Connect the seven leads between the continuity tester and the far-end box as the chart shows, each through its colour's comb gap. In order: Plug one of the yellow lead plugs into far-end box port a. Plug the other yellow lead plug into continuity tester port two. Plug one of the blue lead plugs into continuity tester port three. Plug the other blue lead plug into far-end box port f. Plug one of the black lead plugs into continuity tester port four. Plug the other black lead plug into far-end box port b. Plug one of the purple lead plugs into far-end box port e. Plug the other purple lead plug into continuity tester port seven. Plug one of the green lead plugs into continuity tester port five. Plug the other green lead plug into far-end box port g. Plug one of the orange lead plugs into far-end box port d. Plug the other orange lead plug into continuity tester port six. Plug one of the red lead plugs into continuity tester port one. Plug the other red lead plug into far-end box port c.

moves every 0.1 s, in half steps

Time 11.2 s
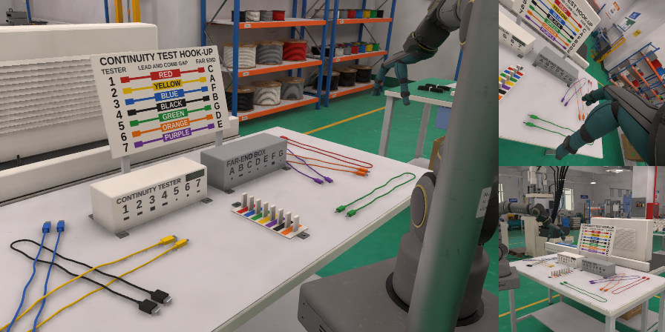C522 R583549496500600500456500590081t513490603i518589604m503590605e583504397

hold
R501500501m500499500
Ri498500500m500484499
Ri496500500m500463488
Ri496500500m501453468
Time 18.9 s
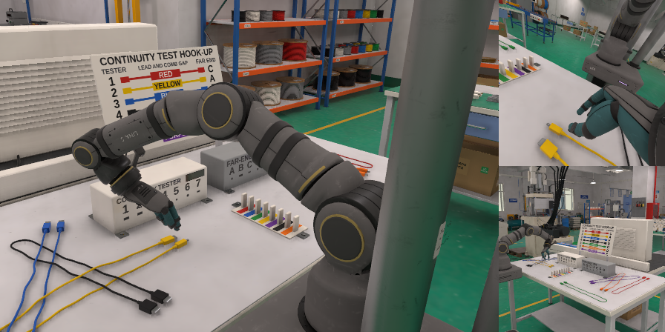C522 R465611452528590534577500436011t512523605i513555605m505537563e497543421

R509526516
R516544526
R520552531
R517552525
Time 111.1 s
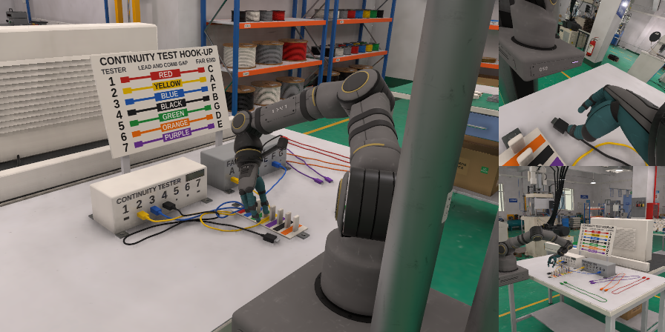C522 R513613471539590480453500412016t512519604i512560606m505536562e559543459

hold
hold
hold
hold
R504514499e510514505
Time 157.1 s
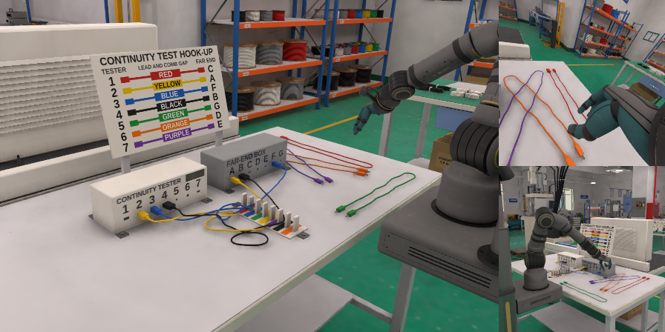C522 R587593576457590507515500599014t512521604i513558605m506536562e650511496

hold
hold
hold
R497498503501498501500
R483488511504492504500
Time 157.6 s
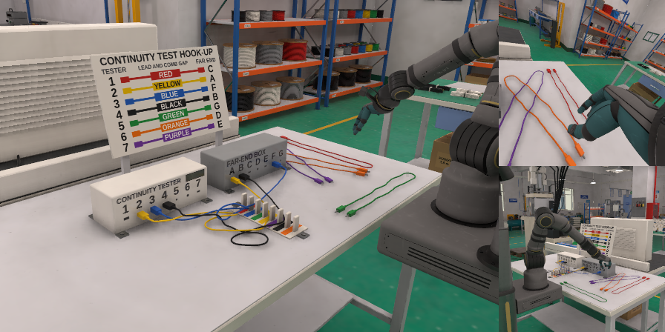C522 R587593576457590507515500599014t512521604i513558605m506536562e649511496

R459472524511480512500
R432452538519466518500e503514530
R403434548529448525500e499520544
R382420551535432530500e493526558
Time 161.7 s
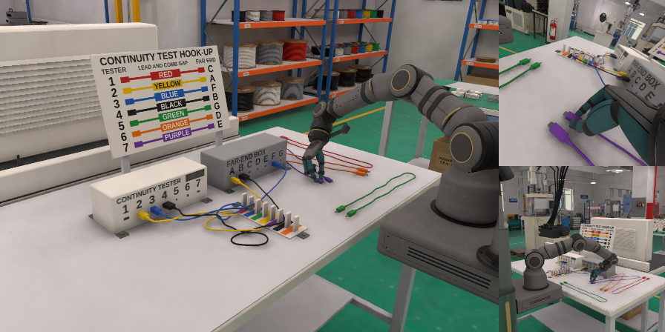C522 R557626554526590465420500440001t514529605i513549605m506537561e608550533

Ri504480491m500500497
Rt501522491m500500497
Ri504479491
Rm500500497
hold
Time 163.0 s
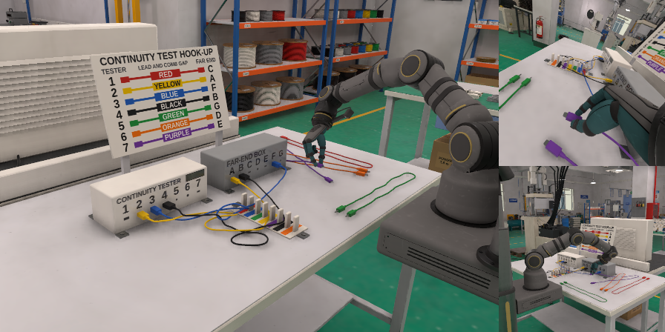C522 R556612554520590462411500455002t513529604i514550606m506538553e611540530

R483482496500580500500i501489496
R483494496500584500500t502512496
R483498496500586500500t501514495i501486495
R482498495500586500500t501516494i502484494
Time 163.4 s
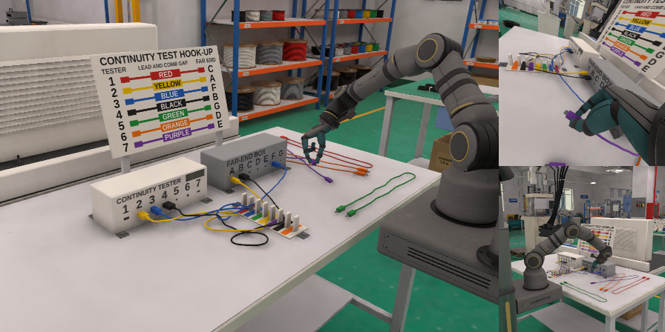C522 R553611553504590457400500492002t514529604i513549605m506538553e618529525

R483500494500586500500t501518493i503483493
R483500494501586501500t502520493i504480492
R483500494501586501500t502521491i504479490
R483500494500586500500
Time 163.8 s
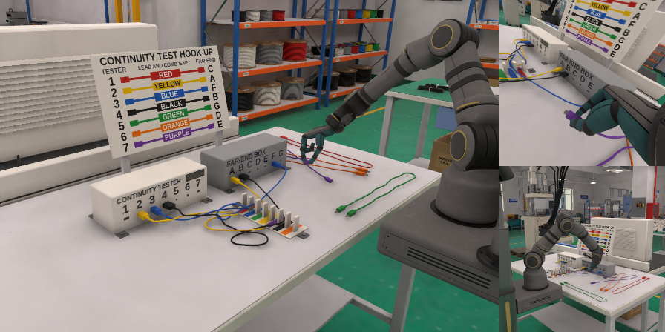C522 R548610552481590461410499543001t514530604i513549606m506538553e622521517

R483500494500584500500i504478490
R486502494501570499500
R489502494501556499500
R492500497501544499500t501518493i502481492e515492492
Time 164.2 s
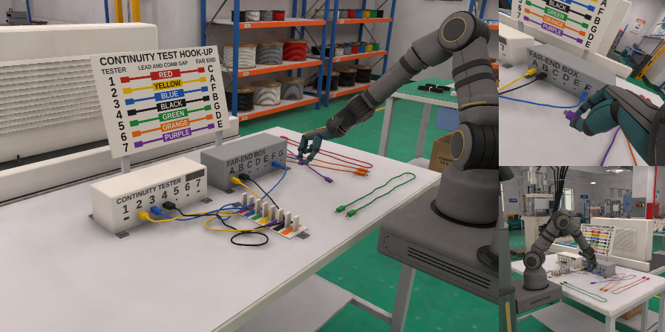C522 R546611551468590471432499573001t514530604i515549606m506538553e624516512

R493502493499536499500t501511496i501487495e496490484
R493504493499536499500t501509497i498489496e458480460
R490504492499540499500t504509497i496488495
R489500497500548500500t505510497i500489496
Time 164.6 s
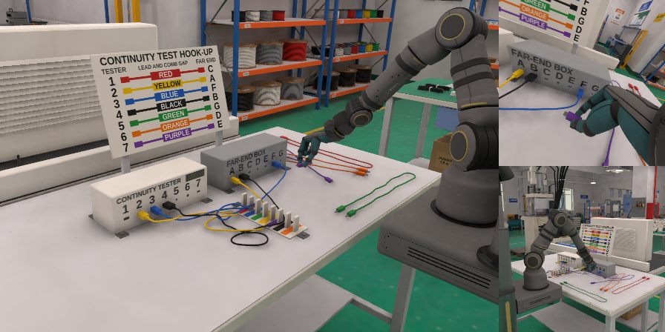C522 R544612550464590477448501585002t513529604i513549605m506538553e621514508

R486494499503552500500t504513496i502488496
R489492500503550500500t503515495i502486495
R489492500503544500500t502517494i503484494
R492494500501540501500t502518493i504481492
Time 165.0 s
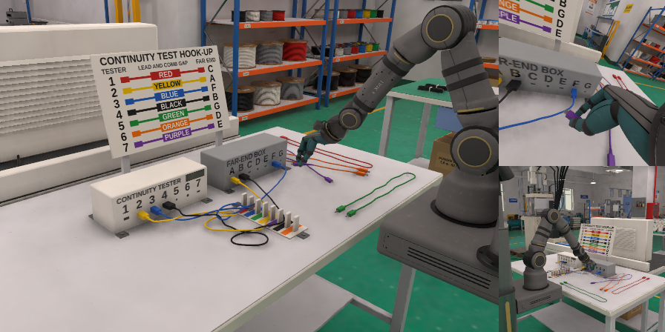C522 R543612550460591486469501595002t515530604i513550606m506538553e607511494

R490496498501538501500t502520492i504479491
R489496500501540501500t502521491i505478490
R485496498501550499500
R480494496501564499500
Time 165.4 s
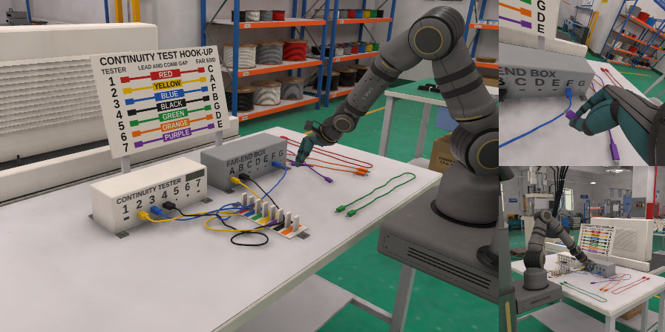C522 R541612549458591496493501600001t515530604i513549606m506538553e596514481

R476494495503576500500
R472492493506584500500
R471496494506586500500
R469504496504586499500t500520492
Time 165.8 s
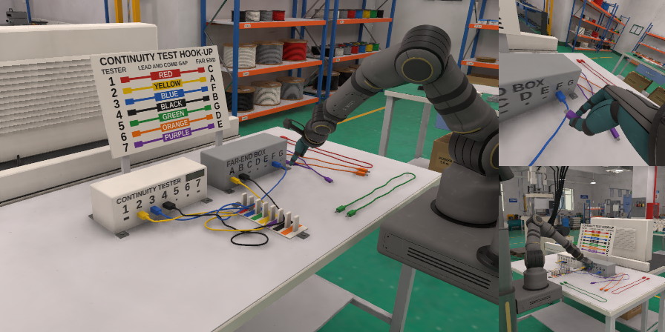C522 R537611549460591515536500593001t515530604i513549606m506538553e585522464

R462520505503578500500
R455536516501566499500
R456542524500546500500e449552554
R463540525e464540555
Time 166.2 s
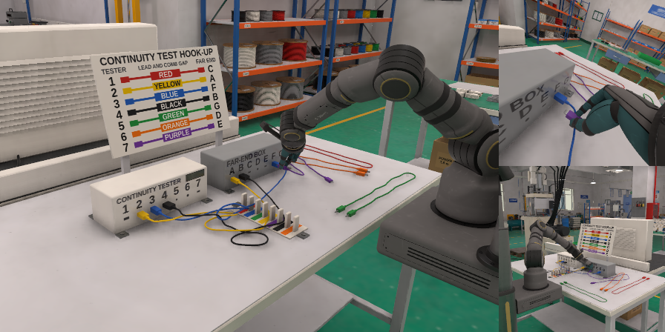C522 R530616551469591528566499575001t514530604i513549606m506538553e576532467

R479526519e483520540
Rt501518493i504480491
R497504506t500512496i502486495
Rt500509497i502489496
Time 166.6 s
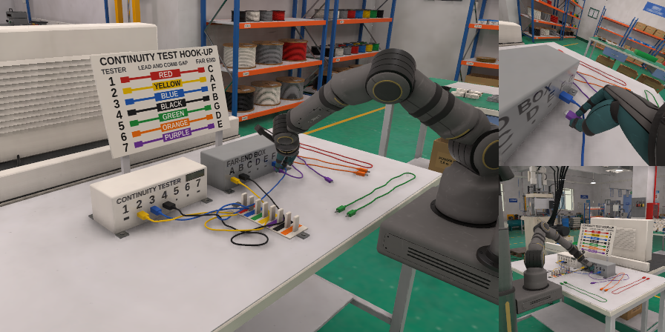C522 R528618553469591529567500574002t514529604i513549606m506538553e574534472

hold
R501500501
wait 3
R503498503
hold
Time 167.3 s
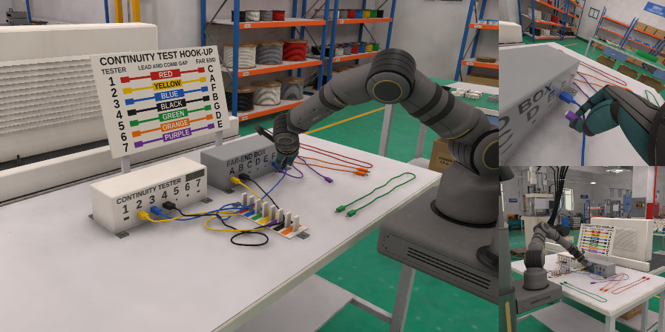C522 R528618553469591529567500574002t514529604i513549606m506538553e574534472

hold
R494500508499500499500
R485500516496498496500
R476502524495496494500e494508544
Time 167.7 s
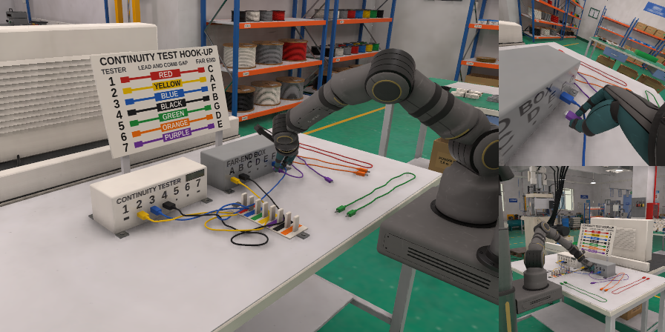C522 R528618554469591528567500574002t514529604i513549606m506538553e574535473

R473500527492494494500e496506552
R476500524e501504548
R482498519e501504537
R487498512e502502526
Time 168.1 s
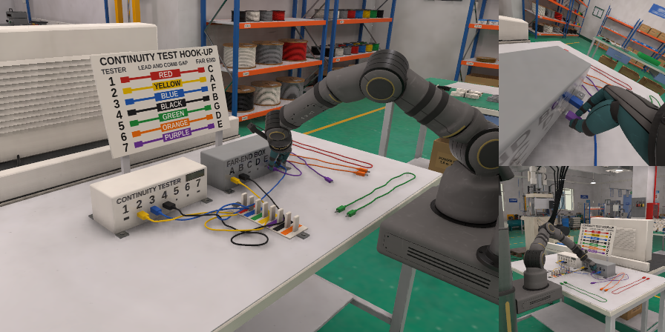C522 R524619557471593524565500576002t514529604i513549606m506538553e573536480

R491498511e501502518
Re501500513
R497500506
Rt501511497i502488496
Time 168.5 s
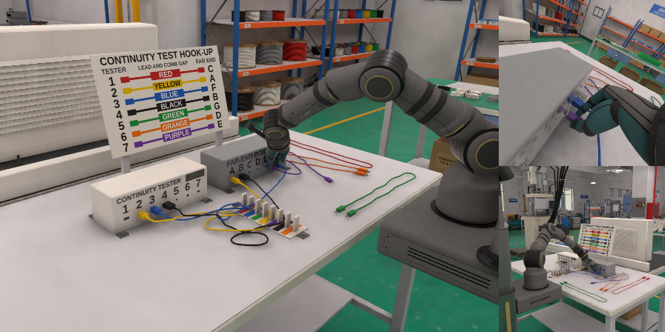C522 R523619558471593524565500576002t513529604i513549606m506538553e573536483

Rt502513496i503486495
Rt502516495i503484494
Rt503517493i503482492
Rt503519493i503479491
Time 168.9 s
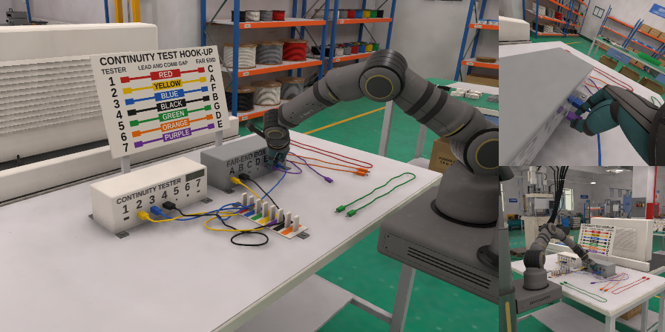C522 R523619558471593524565500576002t513530604i515550606m506538553e573536483

Rt504520491i503477489
hold
Rt504523490i505476488
R496500501501504501500t504526488i505473486
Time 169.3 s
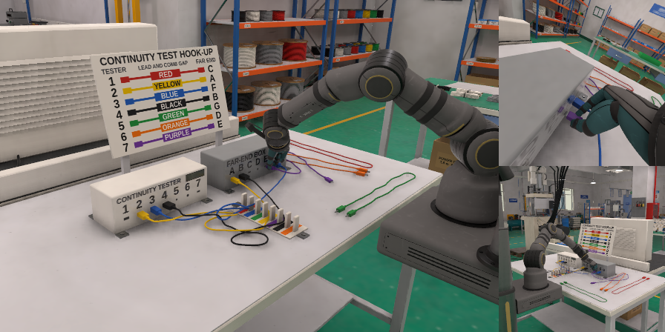C522 R523619558471593524565500576001t513530604i513549605m506538553e573536483

R493502501504510502500i506473486
R487504501504514502500e491518508
R486504502506514503500t505526488e490520512
R484504504503510503500e494516517
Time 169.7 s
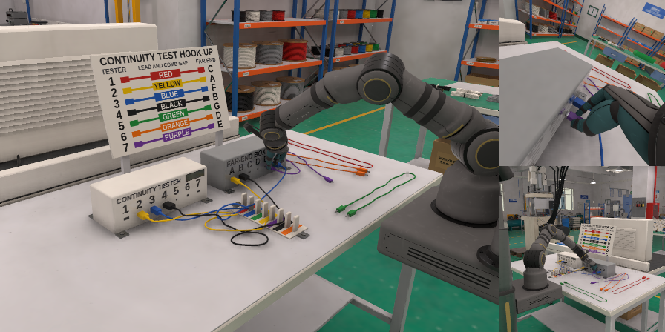C522 R522619558472592528570499572001t512530604i513549605m506538553e572538484

R484504506503506503500e496512517
R481504506e496512517
R481504509e496512520
R480504510e498512518
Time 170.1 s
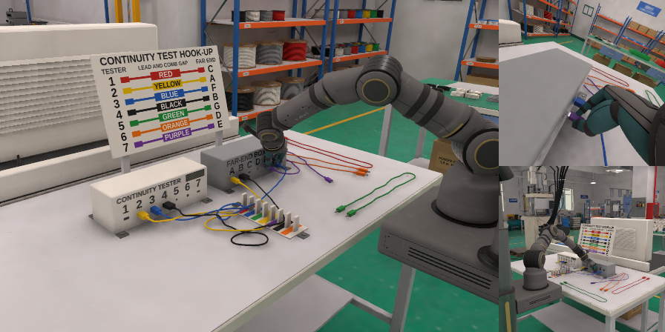C522 R521619559473592530572499569000t510531604i513550606m506538553e572539486

R480504510t509525489i506472485e498512518
R481502512e495512518
R485502511e498508515
Re498508515
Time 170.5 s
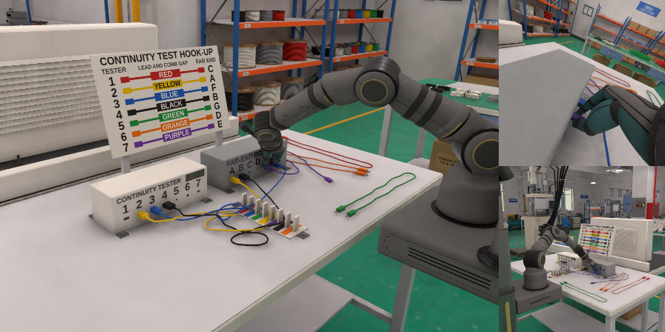C522 R520619560473592530572499569000t510532604i513551606m506538553e572540488

Rt509524489
hold
hold
hold
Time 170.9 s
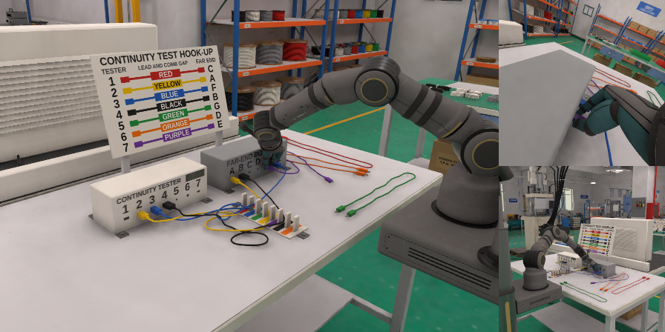C522 R519619560473592530572499569000t510532604i513551606m506538553e572540489

R499502501t506514495i503483494
R507500496500496500500t500501500i500498500
R516498491500494500500t500499500i500501500e514472498
R522498488t500499500i500501500e517468498
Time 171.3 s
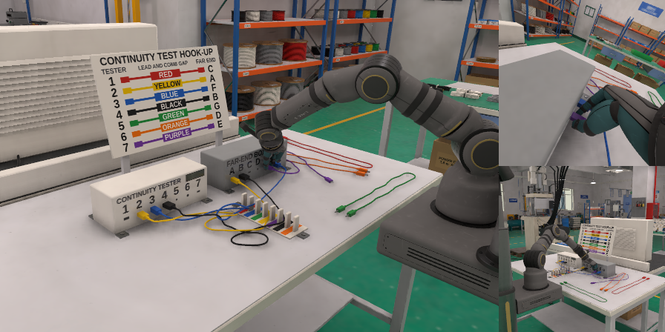C522 R520619559472591529571499571003t510530604i513553606m506538553e573538489

R522494488500496500500t500498499i500501499
R517490492t500498499i500502499
R512480495t501494500i500505500m500500502
R512472492500498500500t502493501i500503500m500499506
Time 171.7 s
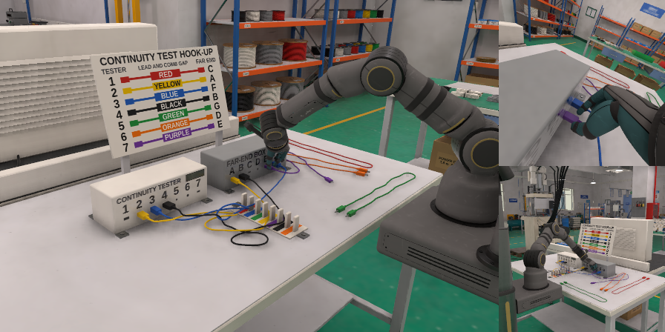C522 R523617558472591529570499572009t510525604i513556606m506538554e575534488

R523462484500492500500m500499504
R538458479500480500500t502498501m500499505
R547464484500458500500t501500500m499500504
R550476492500438500500m499500504
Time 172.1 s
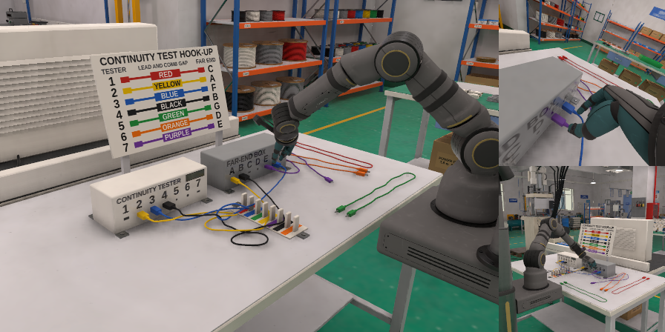C522 R528611555468591526560499580012t512522605i513556606m505537560e581526486

R549490504500424500500
R545498505499420501500m500500502
R537502504497432500500
R527502503497450500500
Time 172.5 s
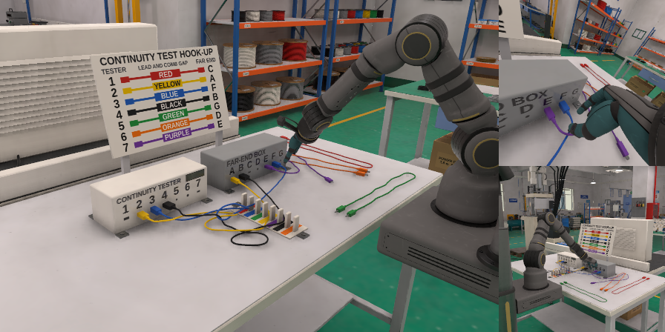C522 R534611555461591513527499596012t512522604i513556606m505536562e591517484

R518502502497464500500
R514502503500472500500e499500482
R514500503500474500500e491504476
R515504505500476500500e500500492
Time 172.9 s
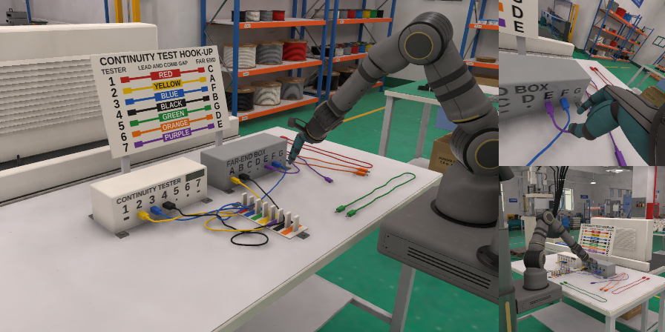C522 R536611555459591504508499600012t512522604i513556606m505536562e592516483

R517504504497474500500e526488528
R518504505497470500500e556480568
R518500505499462501500e578478588
R517496506501456501500e588482593
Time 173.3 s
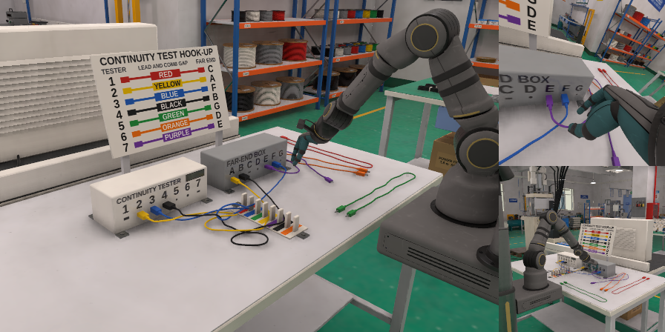C522 R539612556460591496491500600012t512522604i513556606m505536562e598514489

R518494508501452501500
R518496508500450503500
R521498508500448503500
R522498507499444501500
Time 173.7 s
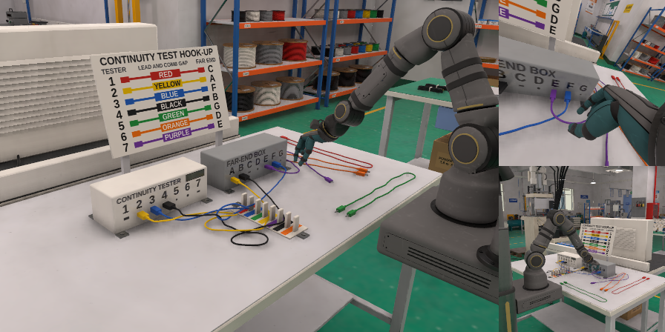C522 R543613556462591486466500594012t512522604i513556606m505536562e612514503

R527496508499434501500
R531496510500424503500
R535494514498416504500
R536492519500414506500
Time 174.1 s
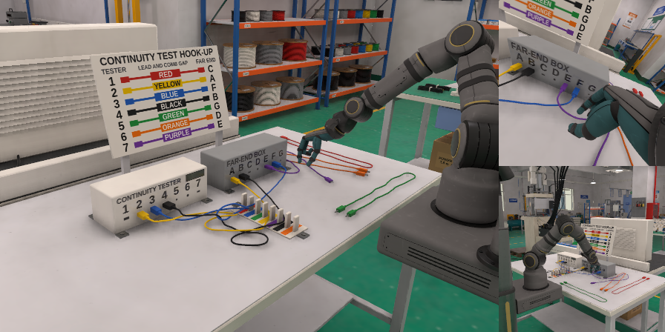C522 R547613556469591473436502577012t512522604i513556606m505536562e632522519

R539492519500412506500
R537496517498412504500
R539500513498410504500
R536502510497410503500
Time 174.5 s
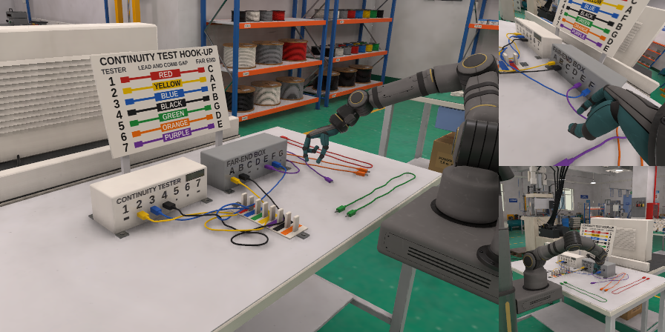C522 R553612558484591462408500540012t512522604i513556606m505536562e648541531

R536504507497412503500
R535504506497412500500
R534504504497412500500
R534502504499414499500
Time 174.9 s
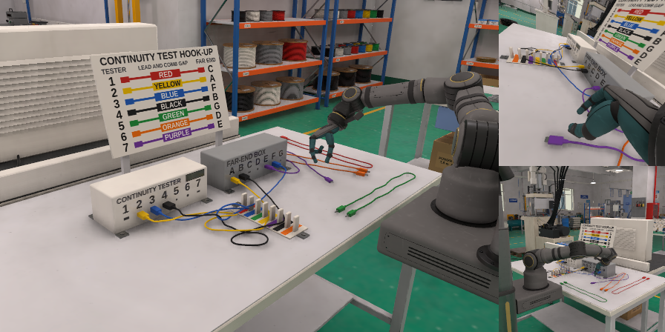C522 R560613559505590458401500488012t512522604i513556606m505536562e644553536

R528502504499426499500
R521502502499442499500
R514500501499464499500
hold
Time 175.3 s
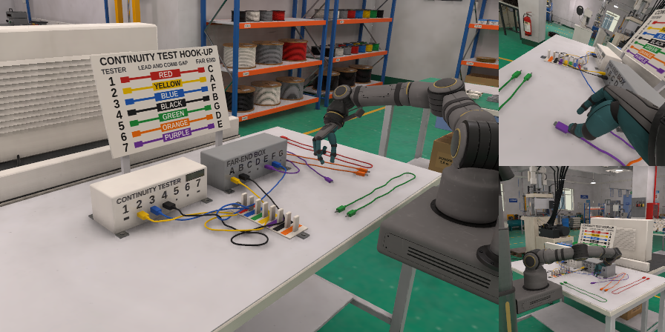C522 R564613560518590460409500458012t512522604i513556606m505536562e635558539

hold
R500500500
hold
hold
R500514494
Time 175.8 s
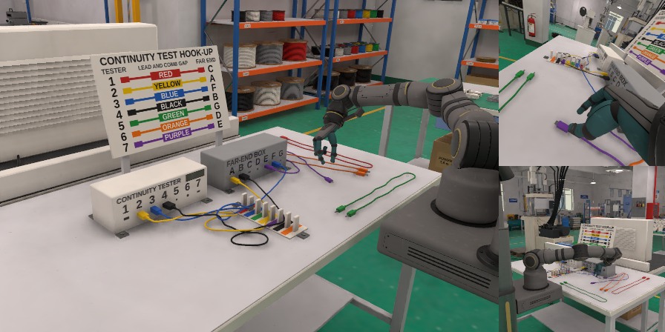C522 R564613560519590461410500457012t512522604i513556606m505536562e634558539

R502530490500498500500
R505552485
R506564483
R506562486
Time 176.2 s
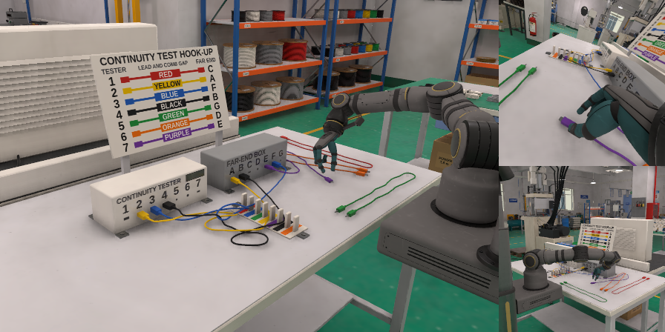C522 R565621558519590461410500456012t512522604i513556606m505536562e635561539

R503550492
R502530496
R500516497
hold
